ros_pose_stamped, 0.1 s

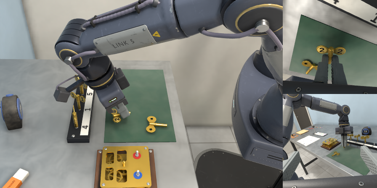R 272 -74 240, 29 96 -7, 94 -30 -16, 110. L 444 299 38, -29 -27 -92, 66 -75 1, 6. Base. Camera 265 748 510, 22 -72 -65, -94 -33 5
right_pose: {position: {x: 0.2719, y: -0.0737, z: 0.2404}, orientation: {x: -0.621, y: -0.387, z: -0.512, w: 0.450}}
right_gripper: {position: 0.1100}
left_pose: {position: {x: 0.4444, y: 0.2992, z: 0.0380}, orientation: {x: 0.918, y: 0.342, z: -0.187, w: 0.077}}
left_gripper: {position: 0.0059}
base: {forward: 0.0000, left: 0.0000, turn_left: 0.000}

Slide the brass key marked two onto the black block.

right_pose: {position: {x: 0.2719, y: -0.0738, z: 0.2403}, orientation: {x: -0.620, y: -0.387, z: -0.513, w: 0.450}}
left_pose: {position: {x: 0.4612, y: 0.2873, z: 0.0498}, orientation: {x: 0.935, y: 0.331, z: -0.110, w: 0.061}}
left_gripper: {position: 0.0000}
base: {forward: 0.0001, left: 0.0001, turn_left: 0.000}
